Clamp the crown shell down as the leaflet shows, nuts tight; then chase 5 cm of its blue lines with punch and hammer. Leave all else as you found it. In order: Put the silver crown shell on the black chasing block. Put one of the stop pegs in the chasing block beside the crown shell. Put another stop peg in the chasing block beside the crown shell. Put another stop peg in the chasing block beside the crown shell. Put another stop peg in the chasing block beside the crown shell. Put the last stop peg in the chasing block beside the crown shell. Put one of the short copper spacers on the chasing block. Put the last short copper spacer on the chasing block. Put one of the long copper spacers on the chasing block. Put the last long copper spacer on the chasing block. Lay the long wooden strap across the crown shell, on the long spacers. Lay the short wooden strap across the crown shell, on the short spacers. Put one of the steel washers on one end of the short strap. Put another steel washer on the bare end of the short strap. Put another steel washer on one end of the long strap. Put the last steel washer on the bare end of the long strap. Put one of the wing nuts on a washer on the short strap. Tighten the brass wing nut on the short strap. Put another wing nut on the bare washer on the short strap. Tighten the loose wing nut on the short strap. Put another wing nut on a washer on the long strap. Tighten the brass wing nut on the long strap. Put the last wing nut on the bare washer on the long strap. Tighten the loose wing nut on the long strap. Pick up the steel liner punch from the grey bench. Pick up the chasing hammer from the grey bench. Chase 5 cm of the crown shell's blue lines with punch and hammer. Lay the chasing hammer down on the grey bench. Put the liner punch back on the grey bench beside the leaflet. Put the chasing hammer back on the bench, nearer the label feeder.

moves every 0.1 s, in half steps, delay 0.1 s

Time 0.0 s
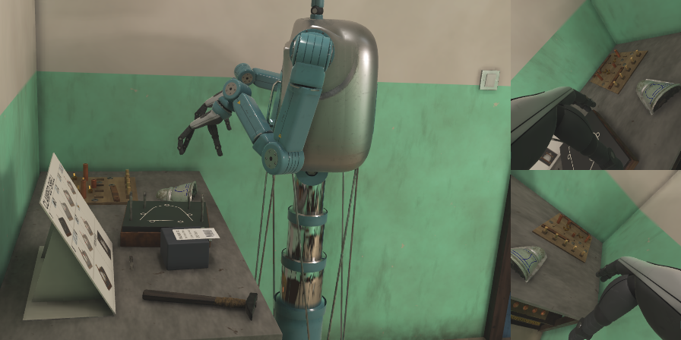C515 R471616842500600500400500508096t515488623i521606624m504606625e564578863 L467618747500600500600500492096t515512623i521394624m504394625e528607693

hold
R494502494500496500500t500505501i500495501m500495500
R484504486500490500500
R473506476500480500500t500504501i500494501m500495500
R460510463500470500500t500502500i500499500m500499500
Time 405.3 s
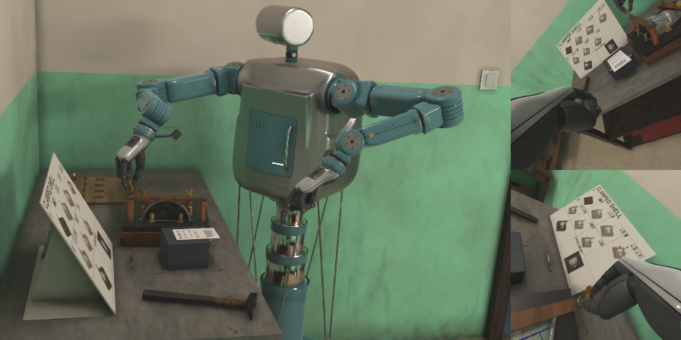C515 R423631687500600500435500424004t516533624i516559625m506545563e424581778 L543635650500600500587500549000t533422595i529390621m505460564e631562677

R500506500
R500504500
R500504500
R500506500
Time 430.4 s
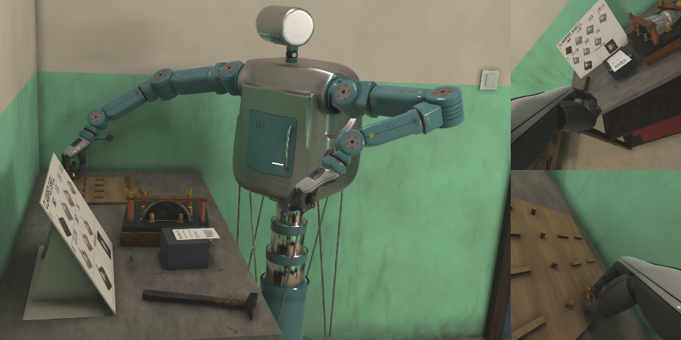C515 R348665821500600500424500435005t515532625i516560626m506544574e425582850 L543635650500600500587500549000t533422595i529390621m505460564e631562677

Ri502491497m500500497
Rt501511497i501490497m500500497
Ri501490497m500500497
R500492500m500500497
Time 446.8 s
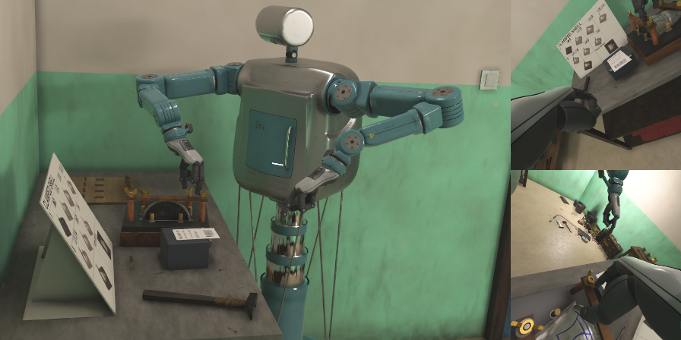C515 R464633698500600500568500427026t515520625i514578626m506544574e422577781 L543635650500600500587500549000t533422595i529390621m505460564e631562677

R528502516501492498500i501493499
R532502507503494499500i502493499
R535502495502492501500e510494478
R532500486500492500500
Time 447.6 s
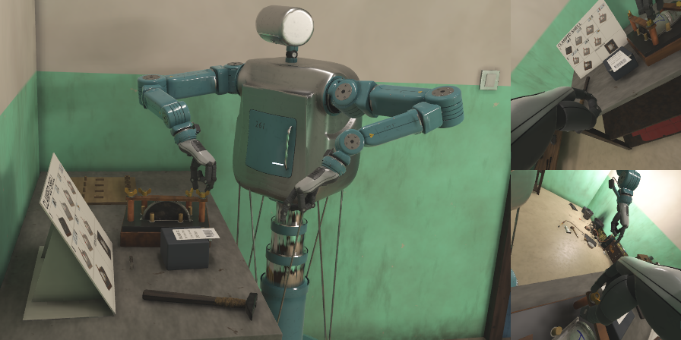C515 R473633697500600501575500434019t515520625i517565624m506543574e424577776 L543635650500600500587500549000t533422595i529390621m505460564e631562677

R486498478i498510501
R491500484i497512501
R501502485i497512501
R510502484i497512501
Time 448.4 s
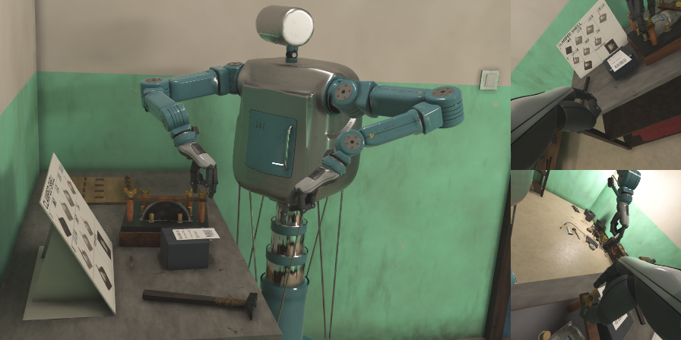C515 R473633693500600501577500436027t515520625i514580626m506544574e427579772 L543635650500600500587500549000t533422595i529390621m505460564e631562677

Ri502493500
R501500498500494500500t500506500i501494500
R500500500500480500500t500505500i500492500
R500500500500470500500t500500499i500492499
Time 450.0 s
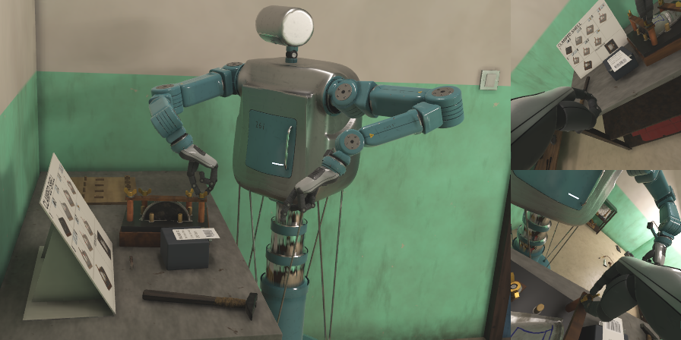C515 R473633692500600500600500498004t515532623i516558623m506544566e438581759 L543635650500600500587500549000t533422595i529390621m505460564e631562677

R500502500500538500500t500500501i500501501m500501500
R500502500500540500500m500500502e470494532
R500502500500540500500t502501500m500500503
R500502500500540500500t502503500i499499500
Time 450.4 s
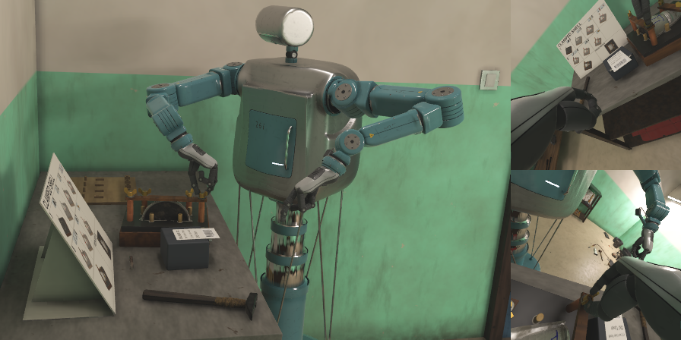C515 R473633692500600500596500473006t513531624i516559624m506544565e433581764 L543635650500600500587500549000t533422595i529390621m505460564e631562677

R500502500498540499500
R500502500498538499500t503502500m500500502
R498502499500532500500
R498502499500528500500i500500501m500500502
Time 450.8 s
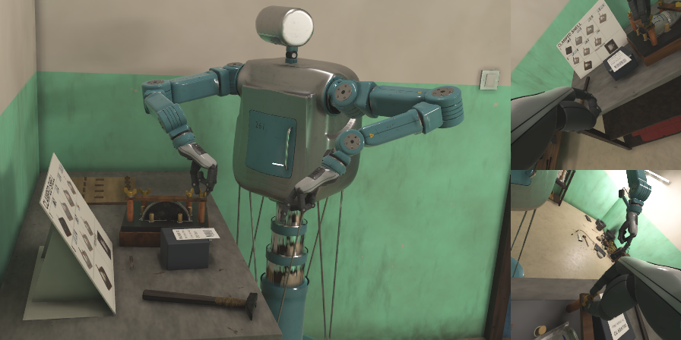C515 R473633692500600500585500447005t512531624i516559625m506544567e428580770 L543635650500600500587500549000t533422595i529390621m505460564e631562677

R500502500500526500500t503501500m500500502
R500502500501526498500m500500502
R498502499501528498500t503500500i499504500m500500502e492482510
R498502499500528500500t504500500
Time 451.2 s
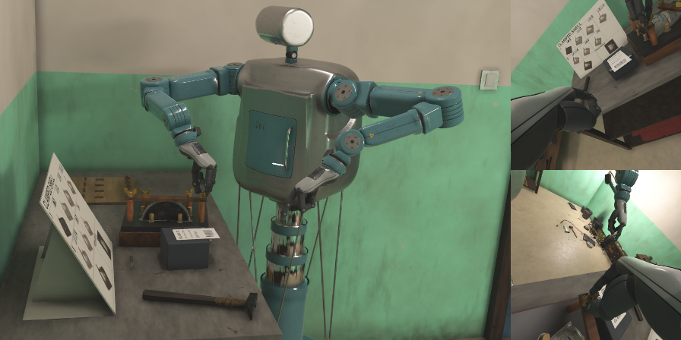C515 R473633692500600500573500432006t511531624i516559625m506544570e426578772 L543635650500600500587500549000t533422595i529390621m505460564e631562677

R500502500499528502500m500500502
R500502500500526500500
R500502500500526500500
R500502500500528500500
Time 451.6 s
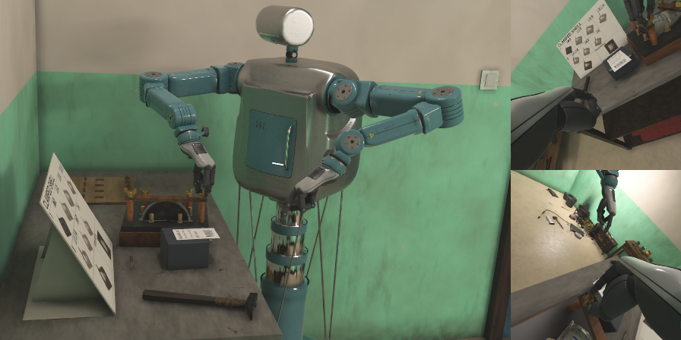C515 R473633692500600500558500419006t511531624i516560625m507544572e425574774 L543635650500600500587500549000t533422595i529390621m505460564e631562677

R500502500500528500500
R500502500500528500500
R498502499500528500500
R498502499500528500500
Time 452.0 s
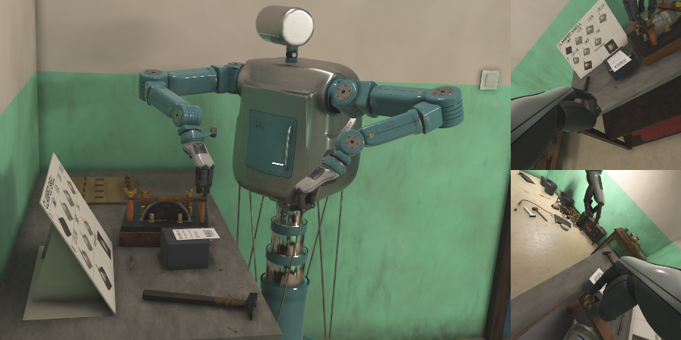C515 R473633692500600500541500409006t510531624i516560625m507544572e425573774 L543635650500600500587500549000t533422595i529390621m505460564e631562677

R500502500500526500500
R500502500500526500500
R500500500500528500500e501496496
R498500499500528500500t506502501i499500501
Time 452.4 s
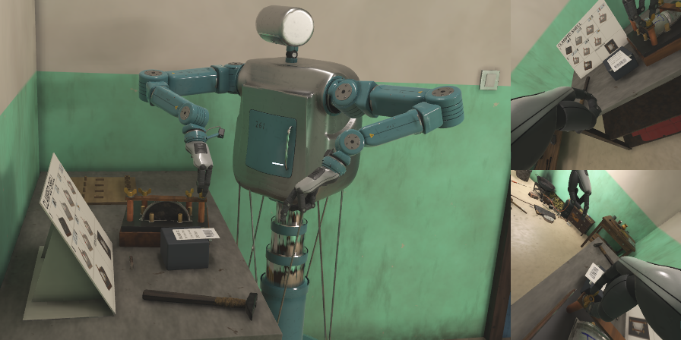C515 R473633692500600500523500403006t509531624i516561625m507544572e425573774 L543635650500600500587500549000t533422595i529390621m505460564e631562677

R498502499500528500500i499498501
R498502499500528500500t506499500i499501500
R497502501500528500500i499503499
R497502501502528501500
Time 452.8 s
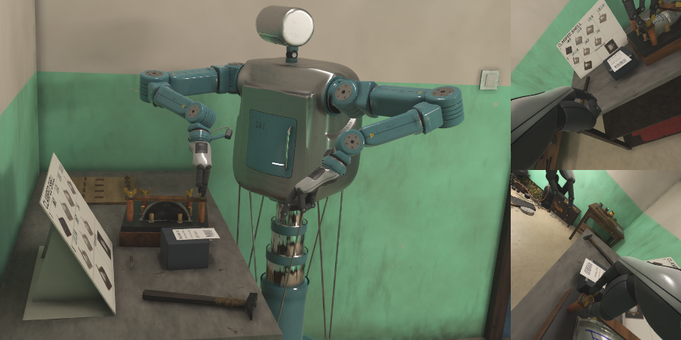C515 R473633692500600500504500400006t508531624i516560626m507544572e426573773 L543635650500600500587500549000t533422595i529390621m505460564e631562677

R499502502502528501500
R499500502500528500500
R497500501500530500500t508503500i499499500
R497500501499530502500t508507500i500495499m500500497
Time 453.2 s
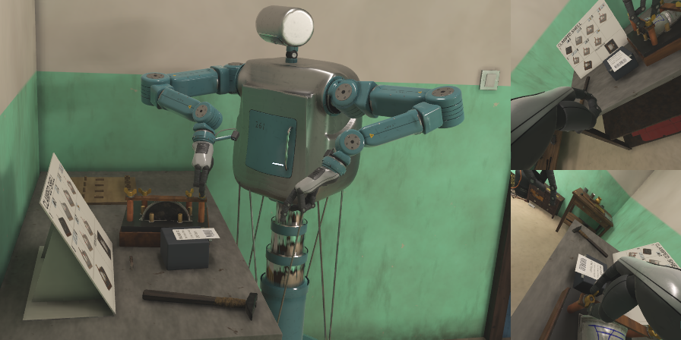C515 R473634692501600500484500401007t507531623i517561624m507544572e427575770 L543635650500600500587500549000t533422595i529390621m505460564e631562677

R499500502499528502500i500494499
R499500502500522500500t509505500i500496499m500500497
R497502501502512501500t509503500i499497499m500500497
Rt510501500i499499499m500500497
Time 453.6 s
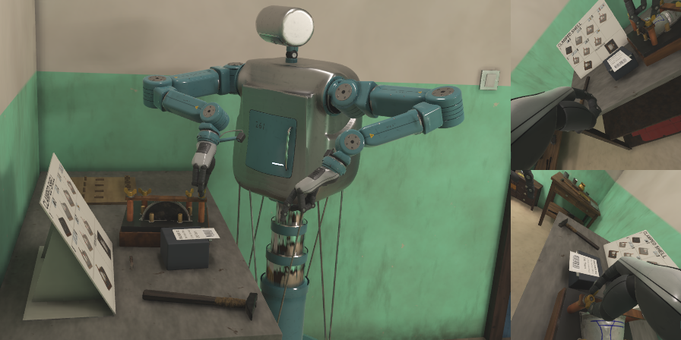C515 R473633692500600499467499406005t506533623i517561625m507544570e429577768 L543635650500600500587500549000t533422595i529390621m505460564e631562677

Ri498500500
Rt510500501m500500501
R497500501500504500500i498501500m500500502
R497500501502514501500t509499501m500500503e508494488
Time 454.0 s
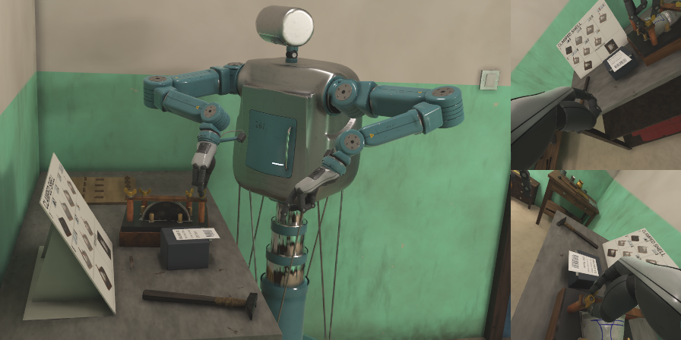C515 R473633692500600499466499406006t506532623i517561625m507544567e430577767 L543635650500600500587500549000t533422595i529390621m505460564e631562677

R499502502502524501500i498502500m500500503
R499500502502528501500
R499500504500530500500m500500502
R497500503500530500500
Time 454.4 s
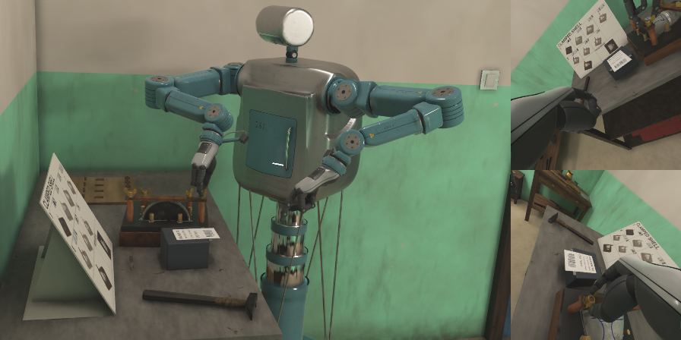C515 R474633692500600500454500411006t505532623i517561625m507544571e431576765 L543635650500600500587500549000t533422595i529390621m505460564e631562677

R497500503502530501500
R497500503502530501500
R499502504501530503500
R499502504501520503500
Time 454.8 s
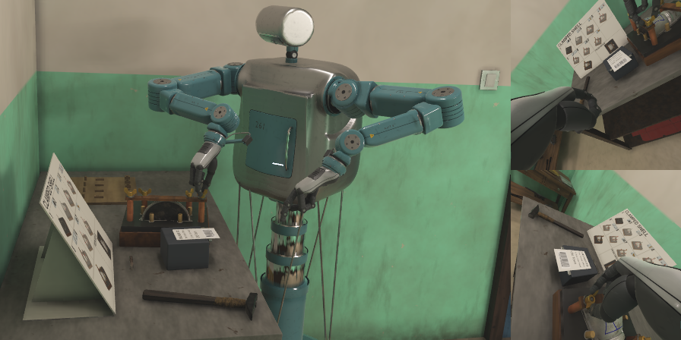C515 R474633692501600499438500422006t504532622i517561625m507544572e435578762 L543635650500600500587500549000t533422595i529390621m505460564e631562677

R499500504502510501500
Rt512499502
hold
hold
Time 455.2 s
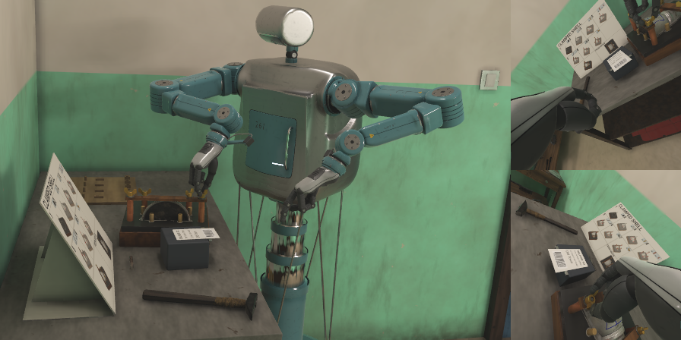C515 R474633692501600499432500426005t503532622i518561625m507544572e436579760 L543635650500600500587500549000t533422595i529390621m505460564e631562677

R499500502500500500500
hold
hold
hold
R500500500500500500500
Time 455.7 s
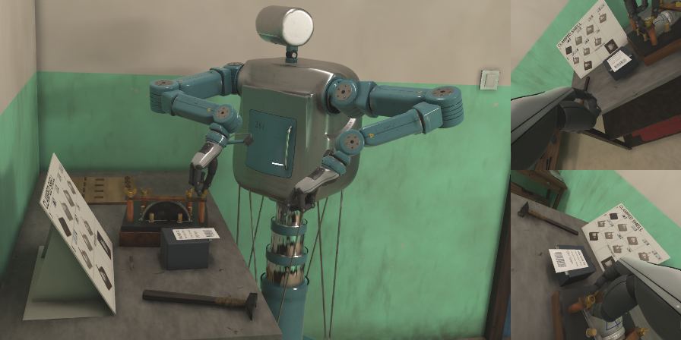C515 R474633692501600499433500426005t503532623i517561625m507544572e436579761 L543635650500600500587500549000t533422595i529390621m505460564e631562677

hold
hold
hold
R499500502503492503500t511499501
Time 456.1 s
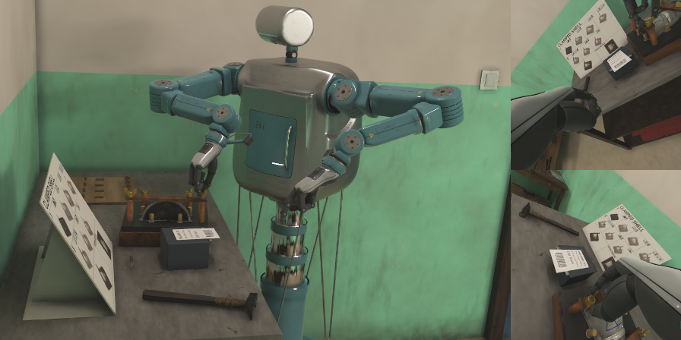C515 R474633692501600499434500425006t503532623i517561625m507544572e435579761 L543635650500600500587500549000t533422595i529390621m505460564e631562677

R499502504503476503500t511498502i498503501m500500501
R499502504502466501500t510495502i498505501m500500502
R499500504500464500500t510494502i498507501
R499494502500466500500t509493501i498507500
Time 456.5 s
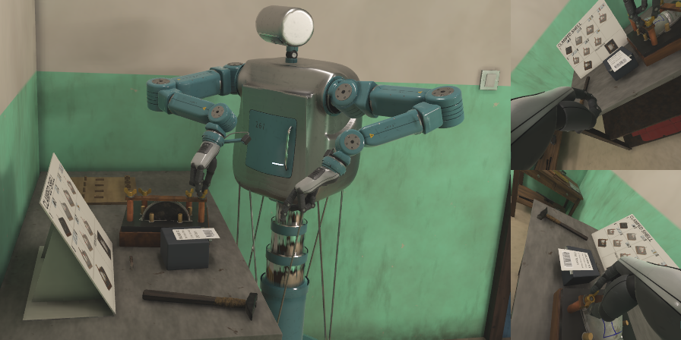C515 R473633692500600500450500414008t508531624i516562625m507544573e433578764 L543635650500600500587500549000t533422595i529390621m505460564e631562677

R498486499500470500500t509494500i499507500
R500476500500482500500t508496500i499506500
R502470501e495476502
R501478498t502501500i500500501
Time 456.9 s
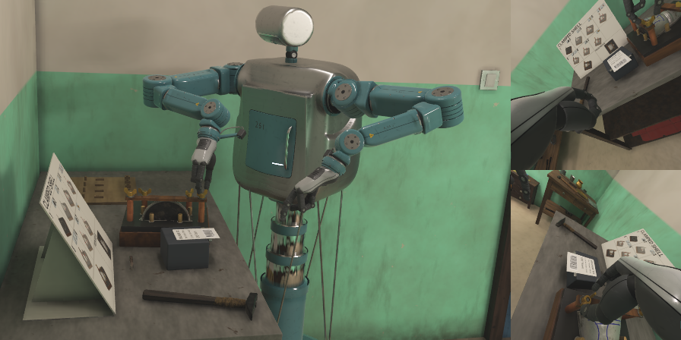C515 R473630692500600500466500406019t517523624i515570625m507544574e429576768 L543635650500600500587500549000t533422595i529390621m505460564e631562677

Rt498502500i500498500
Rt497502500
hold
Ri500499500
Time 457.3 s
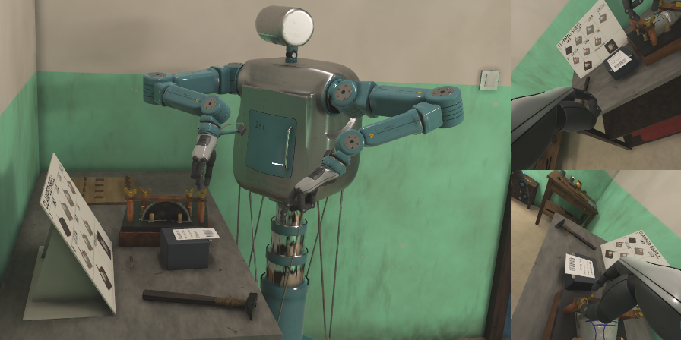C515 R473628692500600500466500406017t517525624i515569625m507544574e429573767 L543635650500600500587500549000t533422595i529390621m505460564e631562677

R500492500
R500476500
R500458500
R500444500
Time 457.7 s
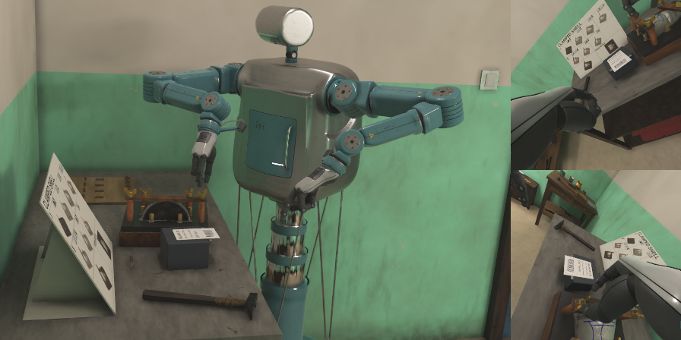C515 R473626692500600500465500406016t516525624i515569625m507544574e429572767 L543635650500600500587500549000t533422595i529390621m505460564e631562677

R500442500
R500454500
R500470500
hold
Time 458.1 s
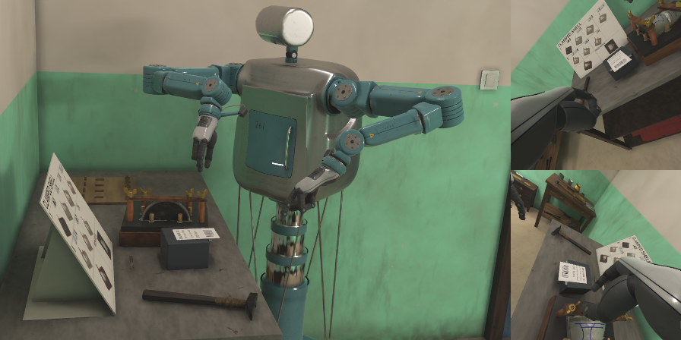C515 R473614692500600500465500406016t516525624i515568625m507544574e429567767 L543635650500600500587500549000t533422595i529390621m505460564e631562677

R500496500
hold
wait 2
B501503499
B504509497
